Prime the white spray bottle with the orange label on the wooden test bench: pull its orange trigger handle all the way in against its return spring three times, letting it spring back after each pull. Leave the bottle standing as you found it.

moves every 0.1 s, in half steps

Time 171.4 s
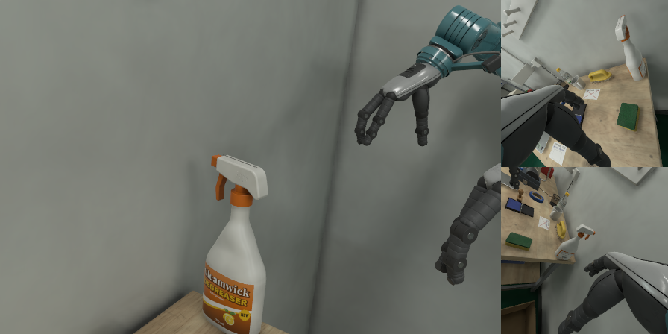C517 R567537433500600500403500475096t515488623i521606624m504606625e639493494 L565546342500600500597500525096t515512623i521394624m504394625e624513284

hold
R496500497495502503500
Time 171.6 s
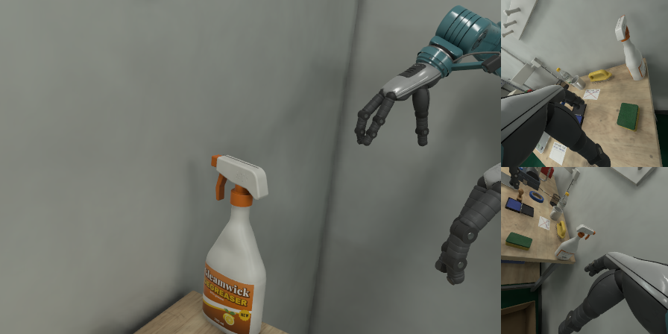C517 R567537433500600500403500475096t515488623i521606624m504606625e639493494 L565546342500600500597500525096t515512623i521394624m504394625e624513284

R490502496488504510500
R485504493481508517500
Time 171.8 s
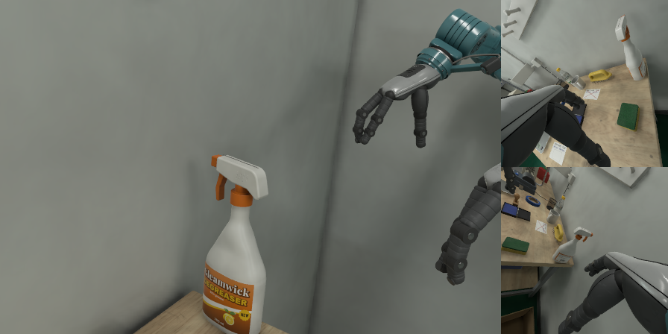C517 R566537432495600494403494477096t515488623i521606624m504606625e640495496 L565546341500600500597500525096t515512623i521394624m504394625e624513284

R479508492476512520500
R475508490472512521500
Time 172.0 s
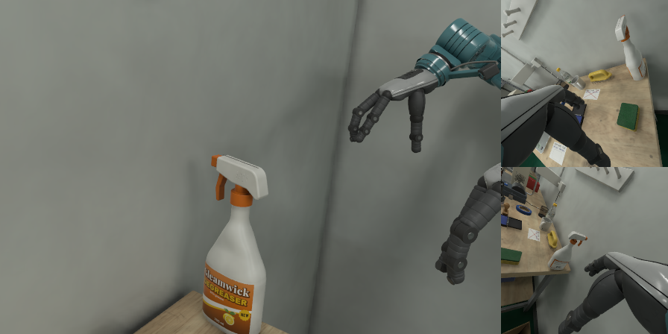C517 R563538431487598485403484483096t515488623i521606624m504606625e640499498 L565546342500600500597500525096t515512623i521394624m504394625e624513284

R473508489470510523500
R472508487470510523500
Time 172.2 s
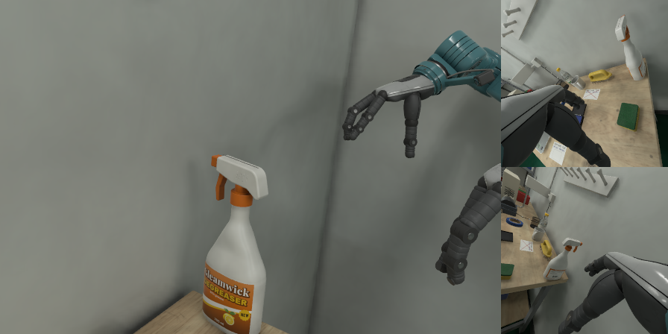C517 R560538429478594475404475489096t515488623i521606624m504606625e639506501 L565546342500600500597500525096t515512623i521394624m504394625e624513284

R472510487468510521500
R470510487466508518500
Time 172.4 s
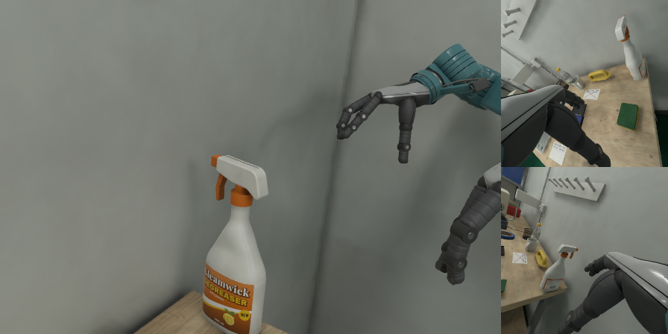C517 R556539427470589465406467496096t515488623i521606624m504606625e638515503 L565546342500600500597500525096t515512623i521394624m504394625e624513284

R468510484466508518500
R466512486467508516500e462652487
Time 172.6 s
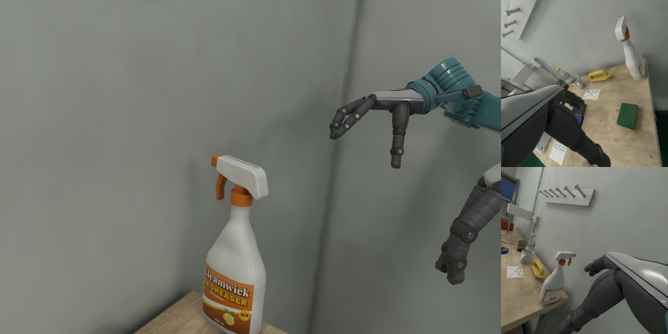C517 R553540425464582455408461503096t515488623i521606624m504606625e635527504 L565546342500600500597500525096t515512623i521394624m504394625e624513284

R466512486465508514500e473640481
R464514486463508512500
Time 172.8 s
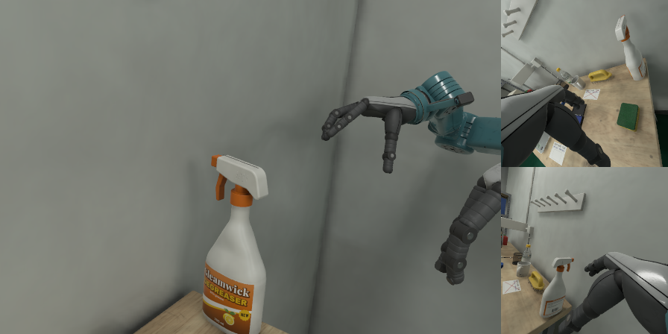C517 R549541424459573446410457511096t515488623i521606624m504606625e632543502 L565546342500600500597500525096t515512623i521394624m504394625e624513284

R462512483463506512500
R461512481462506510500
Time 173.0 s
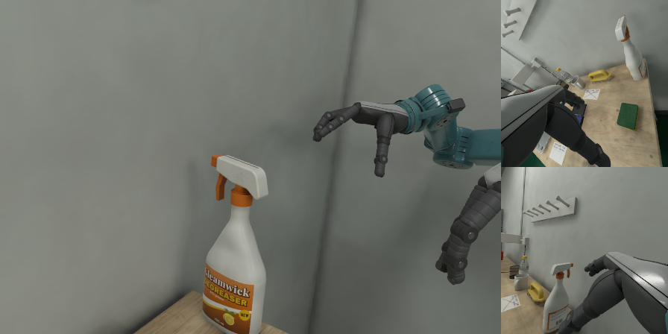C517 R545542421455563437412456519096t515488623i521606624m504606625e630552499 L565546342500600500597500525096t515512623i521394624m504394625e624513284

R459514481460506505500
R457514480461504501500
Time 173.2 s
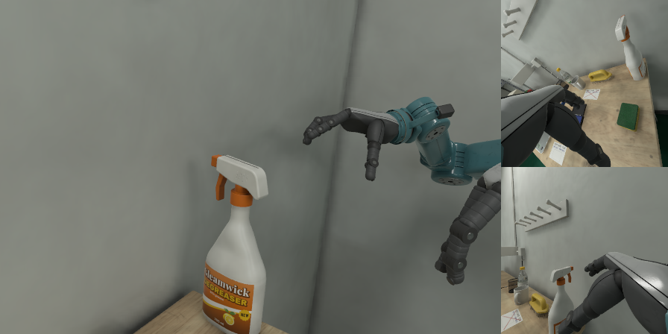C517 R540543419453553430413458527096t515488623i521606624m504606625e628562494 L565546342500600500597500525096t515512623i521394624m504394625e624513284

R457514480462504499500
R455514478462506495500
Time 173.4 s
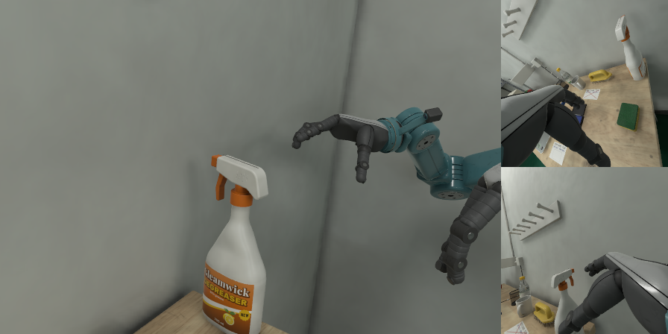C517 R535544417452543424413463534096t515488623i521606624m504606625e626569489 L565546342500600500597500525096t515512623i521394624m504394625e624513284

R455514478461506491500
R455512478463508489500
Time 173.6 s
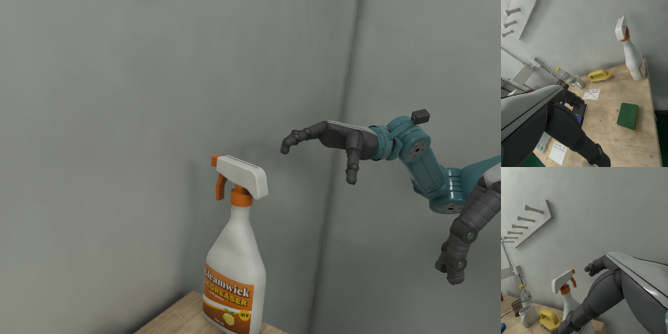C517 R530545414452534419413472540096t515488623i521606624m504606625e624575482 L565546342500600500597500525096t515512623i521394624m504394625e624513284

R455514478466508486500
R457512478467508482500
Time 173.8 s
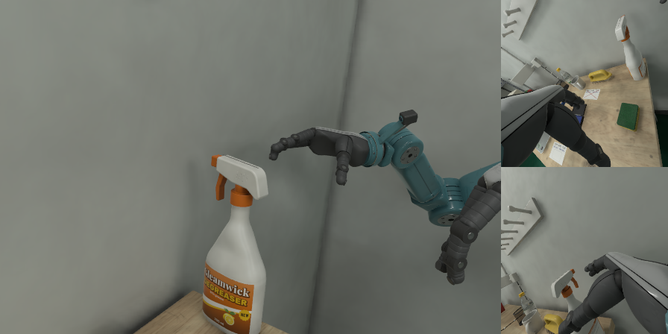C517 R525546411451526417413482546096t515488623i521606624m504606625e621580475 L565546342500600500597500525096t515512623i521394624m504394625e624513284

R459512479467510478500
R459510479472512477500
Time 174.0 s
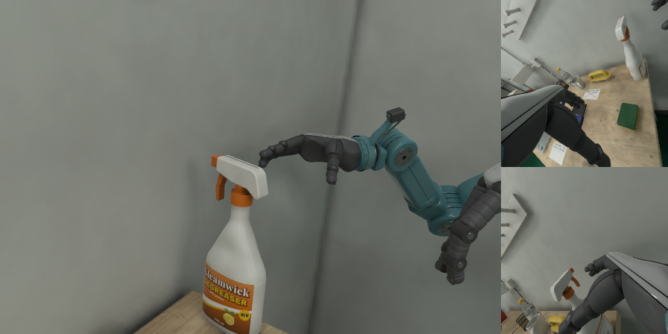C517 R521547409450520416414495550096t515488623i521606624m504606625e618583469 L565546342500600500597500525096t515512623i521394624m504394625e624513284

R461510479474514475500
R461510479474514473500
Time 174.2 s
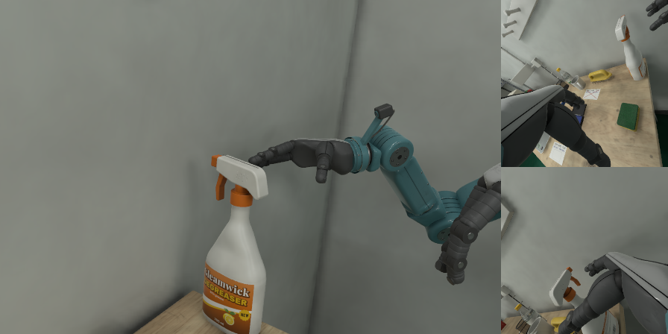C517 R517548407447517417416508554096t515488623i521606624m504606625e614584462 L565546342500600500597500525096t515512623i521394624m504394625e624513284

R463508479477514472500
R470506485482514477500
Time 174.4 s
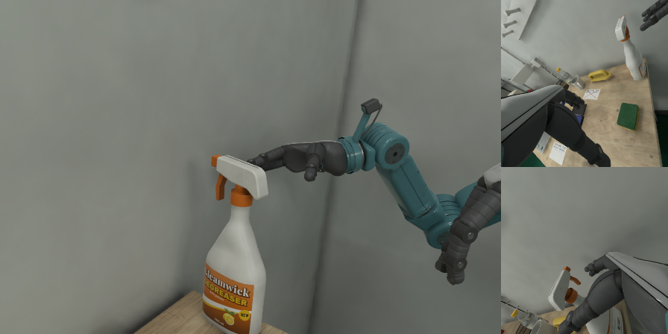C517 R513549405445516418421521557096t515488623i521606624m504606625e610584455 L565546342500600500597500525096t515512623i521394624m504394625e624513284

R480504488489512482500e477490472
R487504494494506489500
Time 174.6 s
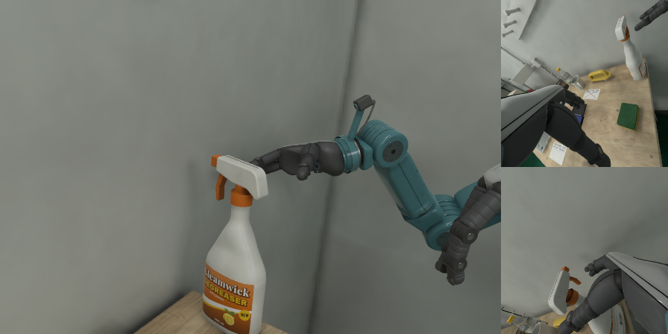C517 R511549404443516419424528559096t515488623i521606624m504606625e608583452 L565546342500600500597500525096t515512623i521394624m504394625e624513284

hold
hold
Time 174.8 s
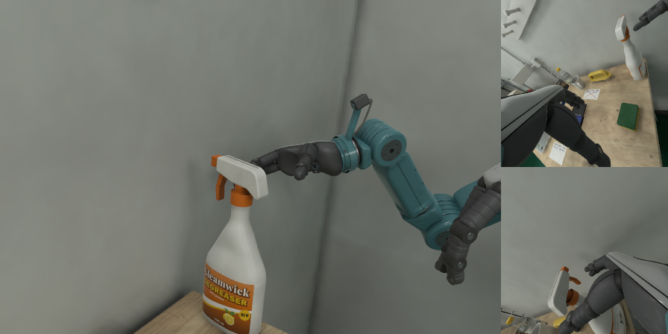C517 R510549404443516419425529559096t515488623i521606624m504606625e607582451 L565546342500600500597500525096t515512623i521394624m504394625e624513284

hold
R489500494
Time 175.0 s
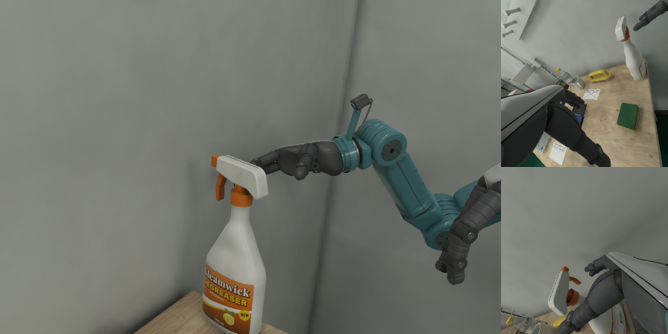C517 R510549404443516419425529559096t515488623i521606624m504606625e607582451 L565546342500600500597500525096t515512623i521394624m504394625e624513284

R476502488
R469502480
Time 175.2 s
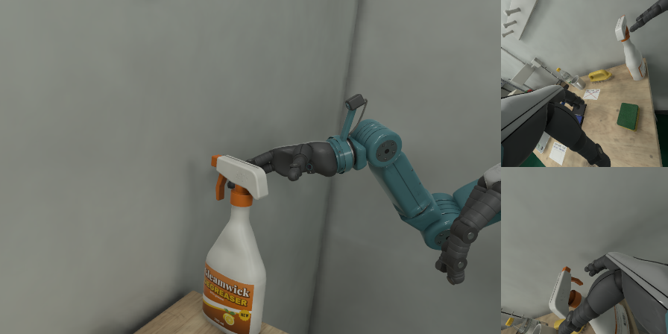C517 R507550402443516419425529559096t515488623i521606624m504606625e606581450 L565546342500600500597500525096t515512623i521394624m504394625e624513284

R470504476500502500500
R473504471
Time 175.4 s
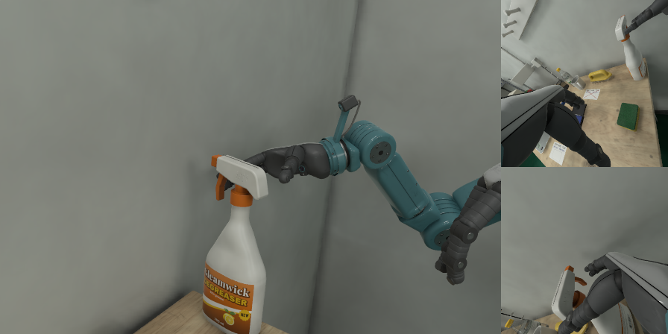C517 R504550399443516420425529559096t515488623i521606624m504606625e604580447 L565546342500600500597500525096t515512623i521394624m504394625e624513284

R477506470
R482504475
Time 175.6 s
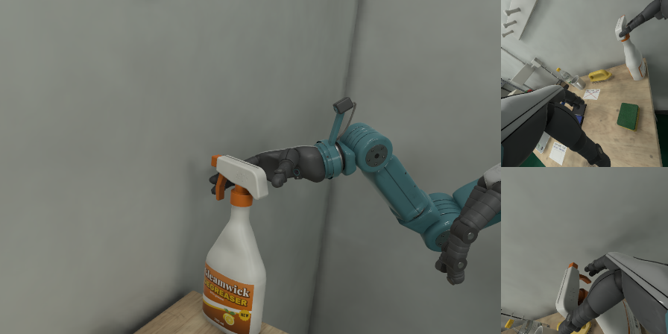C517 R502551396443516420425529559096t515488623i521606624m504606625e602579444 L565546342500600500597500525096t515512623i521394624m504394625e624513284

R487504483t500502501i500498501m500497500
R494500491t500508501i500492501m500492500
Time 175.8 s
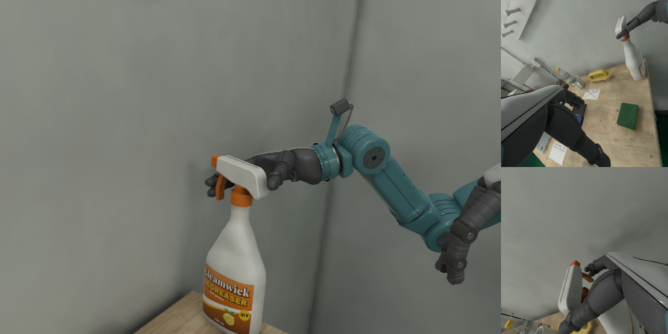C517 R500551394442516420425529560096t515489624i521604625m504604625e602579442 L565546342500600500597500525096t515512623i521394624m504394625e624513284

R501500496t500511501i500489501m500488500
R502500498t500512500i500488500m500488500
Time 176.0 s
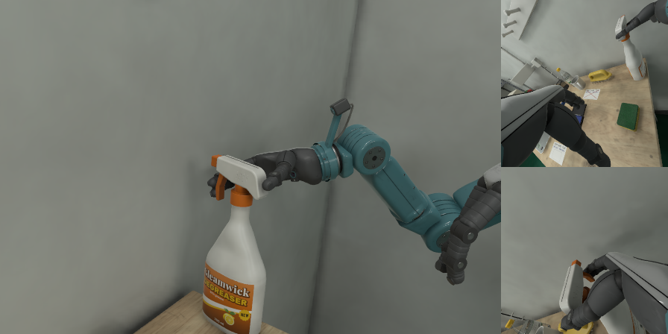C517 R500551394442516420425529560084t515497624i521595626m504598625e602579442 L565546342500600500597500525096t515512623i521394624m504394625e624513284

R504500499t500512500i500489500m500501500
R505498497t500502500i500501500m500499500
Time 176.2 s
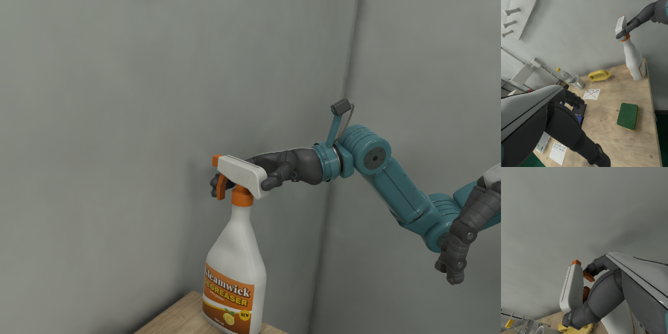C517 R501551394442516420425529560082t515499624i522594625m504599625e602579442 L565546342500600500597500525096t515512623i521394624m504394625e624513284

R505498497t501517501i499491501m500492500
R505498495t502533499i499478501m500485500
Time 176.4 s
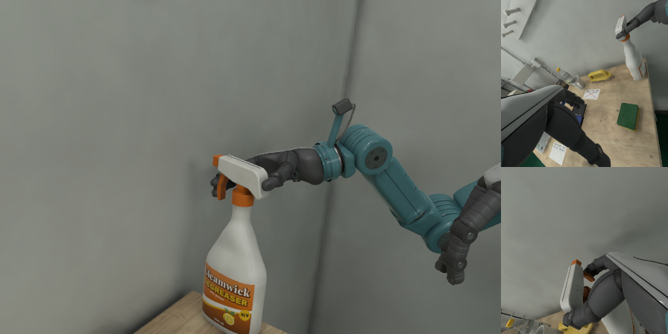C517 R501551394442516420425529560079t515502624i521594626m504598625e602579441 L565546342500600500597500525096t515512623i521394624m504394625e624513284

R505498497t503545494i499469498m500480499
R502496498t502542494m501484499
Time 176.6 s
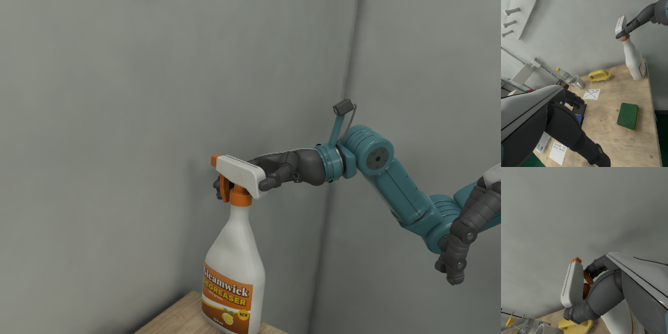C517 R502551393442516420425529560070t517507625i521591626m503592625e602579441 L565546342500600500597500525096t515512623i521394624m504394625e624513284

R502494500500500500500t501542491i500467496m501484498
Rt501542491
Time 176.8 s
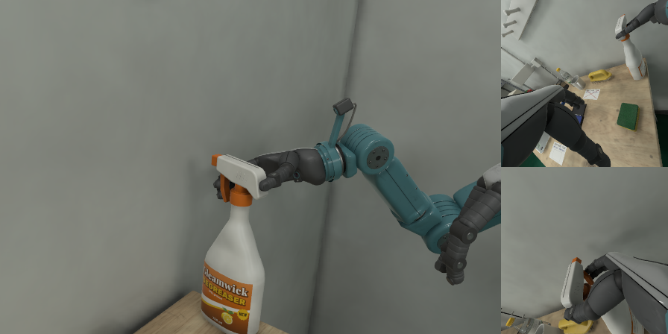C517 R502551393443516420425530559069t516507625i521591626m503591625e602579441 L565546342500600500597500525096t515512623i521394624m504394625e624513284

hold
R500496500
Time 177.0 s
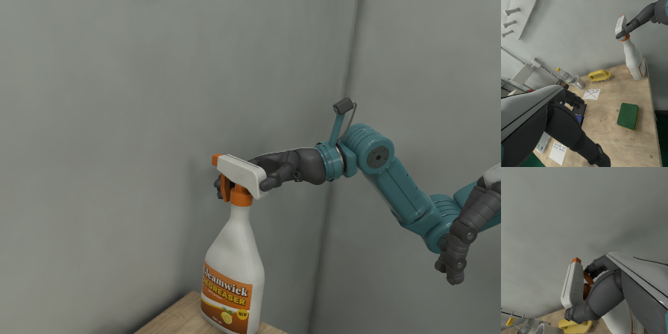C517 R502551393443516420425530559069t516507625i521590626m503591625e602579441 L565546342500600500597500525096t515512623i521394624m504394625e624513284

hold
hold
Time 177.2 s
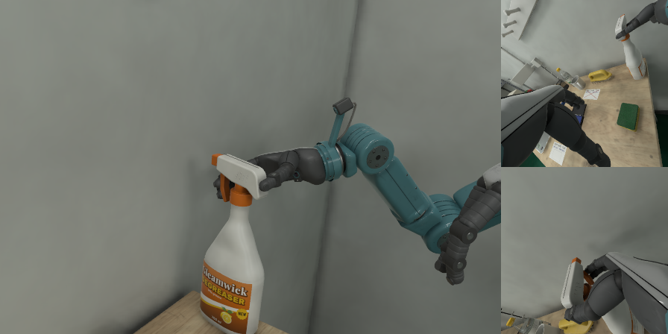C517 R502551393443516420425530559069t515507625i521590626m503591625e602579441 L565546342500600500597500525096t515512623i521394624m504394625e624513284

hold
R500498502t501522498i499484499m501492499
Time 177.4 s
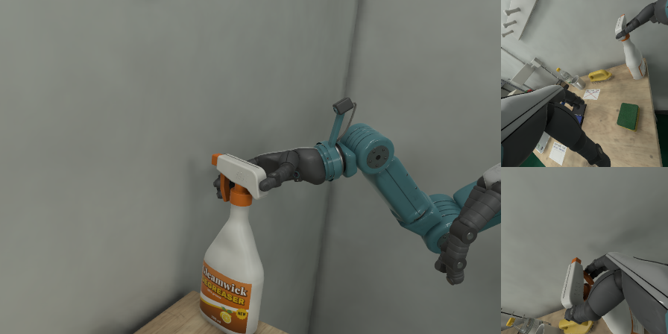C517 R501551393443516420425530559069t515507625i521590626m503591625e602579441 L565546342500600500597500525096t515512623i521394624m504394625e624513284

Rt501500500i499500500m500499500
R497500504t500499500i500501500m500501500
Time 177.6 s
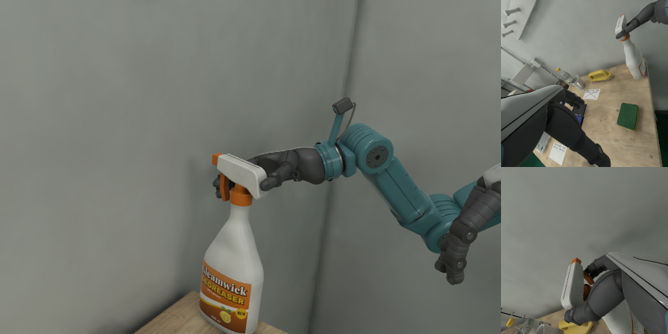C517 R501550393442516420425529560076t514502625i521592625m503595625e602579441 L565546342500600500597500525096t515512623i521394624m504394625e624513284

Rt501500500i501501500m500501500
R498502502t502502500i500501500m500498500
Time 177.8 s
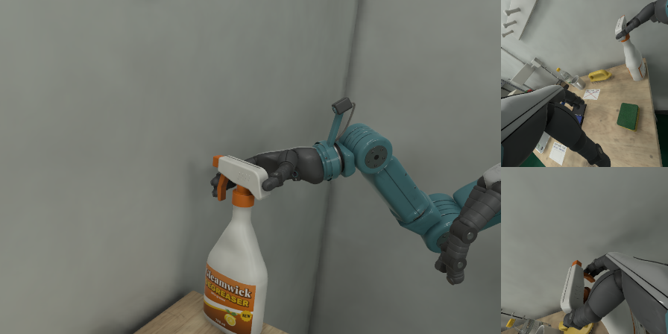C517 R501550394442516420425529560082t514500624i521594625m503599625e602579441 L565546342500600500597500525096t515512623i521394624m504394625e624513284

R498504502t502503501i500501501m500498501
R497504504t502494500i500505501m500503500
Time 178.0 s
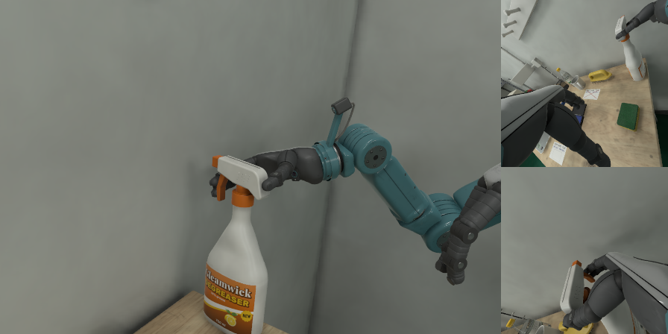C517 R501550394442516420425529559084t514498624i521595626m503599626e601579441 L565546342500600500597500525096t515512623i521394624m504394625e624513284

R495504505t502488499i500510499m500509500
R495504505t502487497i500509498m501509500
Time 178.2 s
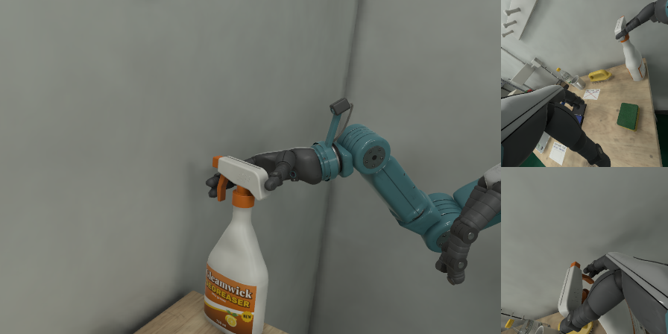C517 R500551394442516420425529560096t515489623i521602625m503605626e601579442 L565546342500600500597500525096t515512623i521394624m504394625e624513284

R495502503t501499500i500498500m501497500
Rt500501500i500489500m500488499
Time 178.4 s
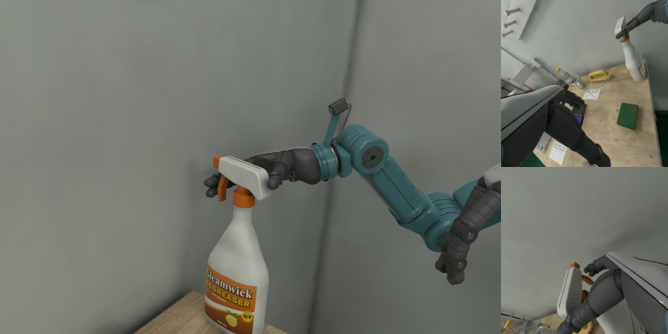C517 R500551395442516420425529560096t516487623i521600626m504602626e601579442 L565546342500600500597500525096t515512623i521394624m504394625e624513284

R500498498i500487501m500489500
R503498496i500490499m500489500
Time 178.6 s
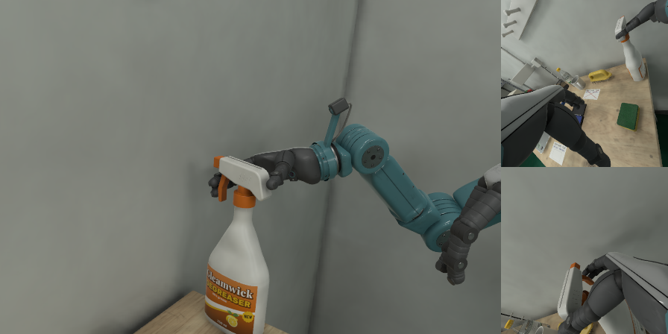C517 R500551394442516420425529560091t515487623i521591626m504595625e601578442 L565546342500600500597500525096t515512623i521394624m504394625e624513284

R505498497i500489499m500488500
R505498497i500489500m500488500
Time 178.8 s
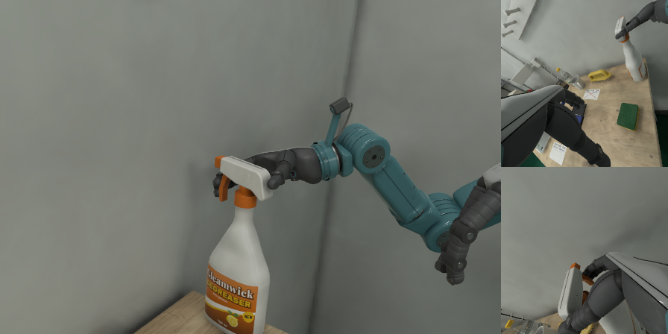C517 R500551394442516420425529560085t515487622i521585625m504590625e601579441 L565546342500600500597500525096t515512623i521394624m504394625e624513284

R505498497i500488500m500502500
R505498497t501525504i500493500m500497499
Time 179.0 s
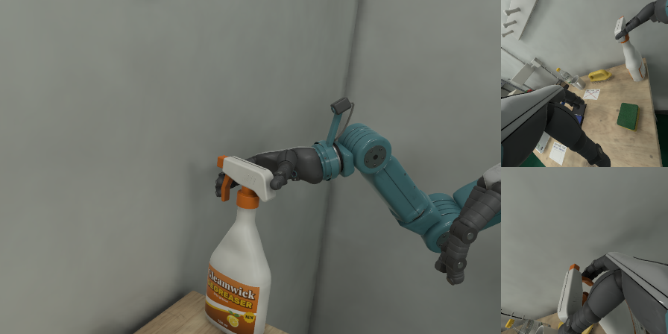C517 R501550394442516420425529560085t514485622i521582625m504589626e601579441 L565546342500600500597500525096t515512623i521394624m504394625e624513284

R505498497t502543504i499485498m500492499
Rt503554499i499474495m500484498
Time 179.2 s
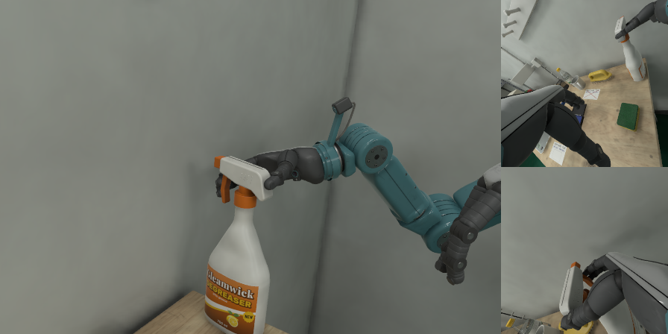C517 R501550394442516420425530560073t516499625i521585625m504589625e602579441 L565546342500600500597500525096t515512623i521394624m504394625e624513284

Rt502545498i499470494m501483497
Rt500541496i499467493m501484497
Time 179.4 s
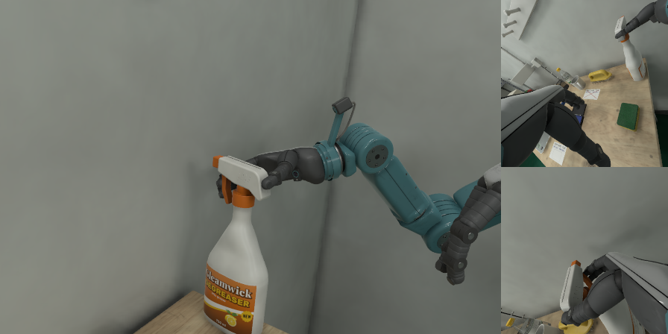C517 R501551393443516420425530559070t517501626i521584625m503586625e602579441 L565546342500600500597500525096t515512623i521394624m504394625e624513284

hold
Rt499541496
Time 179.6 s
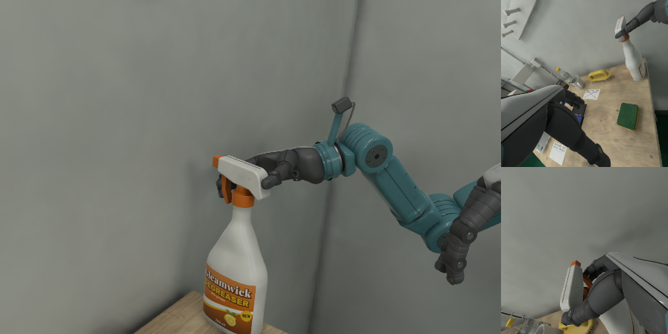C517 R501550394443516420425530559070t517500625i520584625m503586625e601579441 L565546342500600500597500525096t515512623i521394624m504394625e624513284

hold
hold
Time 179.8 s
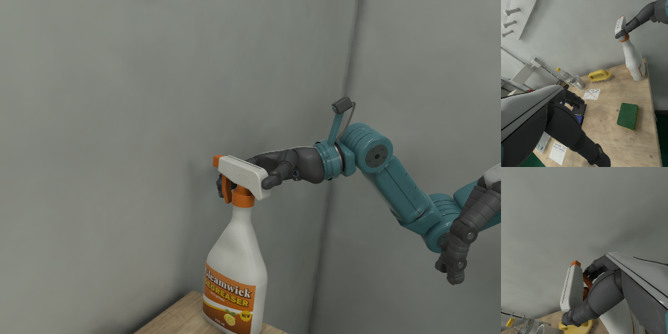C517 R501550394443516420425530559070t516500625i520584625m503586625e601579441 L565546342500600500597500525096t515512623i521394624m504394625e624513284

R498500500t499521500i500483498m501492499
R498502502t501500500i500500501m500499500
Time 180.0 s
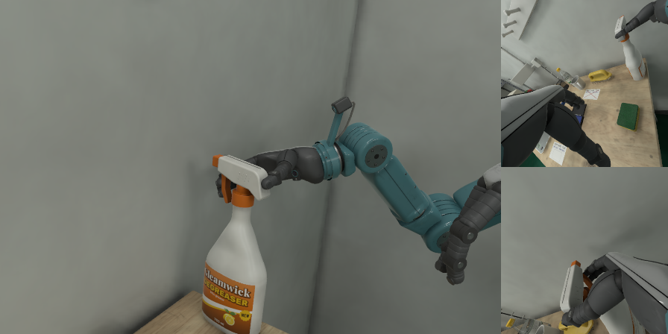C517 R501550394442516420425530560071t516499625i521584625m503586625e601579441 L565546342500600500597500525096t515512623i521394624m504394625e624513284

Rt500499500i500501500m500501500
R500502502t501500501i500501500m500501500
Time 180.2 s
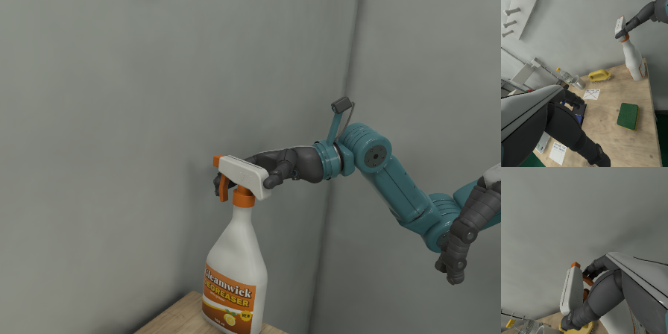C517 R501550394442516420425529560080t515495624i521587626m504592625e601579441 L565546342500600500597500525096t515512623i521394624m504394625e624513284

R500504500t501502501i499501500m500498500
R500504500t501502501i499501500m499498500
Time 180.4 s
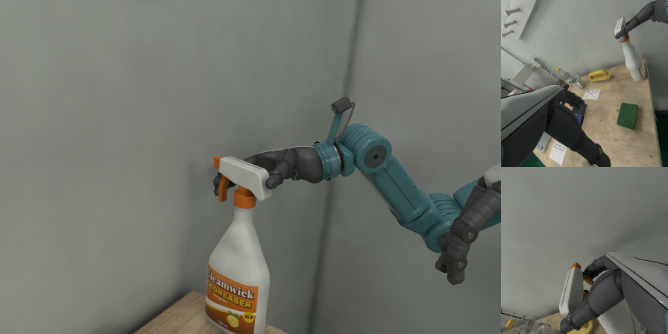C517 R501550394442516420425529560084t515492624i521588626m504593625e601579441 L565546342500600500597500525096t515512623i521394624m504394625e624513284

R498506500500498498500t501498500i500512500m499508500
R498506500t501497499i500519498m500516499
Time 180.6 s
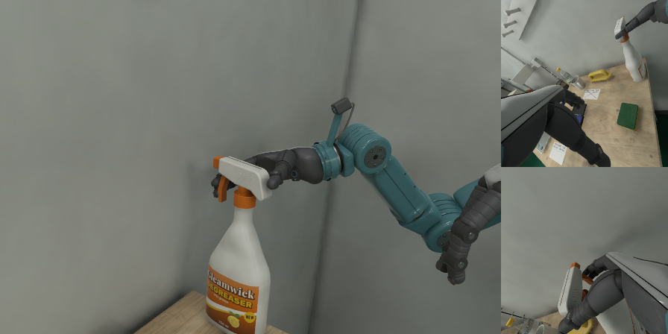C517 R501551394443516419425529559092t517489624i520596626m503598626e601579442 L565546342500600500597500525096t515512623i521394624m504394625e624513284

R500504500t500498499i500514498m501516499
R502500498500498500500t498501500i501498500m501496500
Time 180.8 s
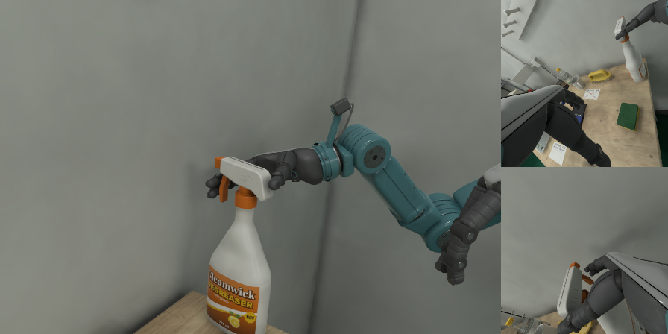C517 R501551394443516419425529559096t516488623i521605624m504608625e602579442 L565546342500600500597500525096t515512623i521394624m504394625e624513284

Ri501486501m501487500
R502498498t499502501i500486501m500488500
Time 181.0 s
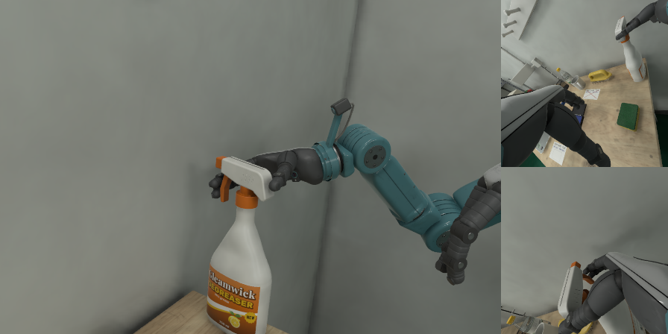C517 R501551394444516419424529558091t515489623i521594626m504597625e602579442 L565546342500600500597500525096t515512623i521394624m504394625e624513284

R503498496i500489500m500489500
R503500496i500489500m500488500
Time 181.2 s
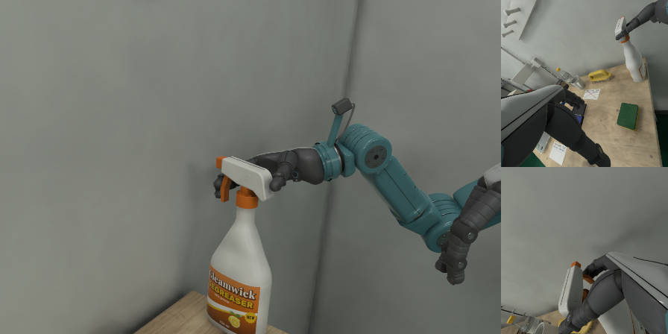C517 R501551393444516419424529558087t515489623i521589626m504593625e602579442 L565546342500600500597500525096t515512623i521394624m504394625e624513284

R505498495t500504501i500501500m500500501
Rt501522504i499494500m500497500
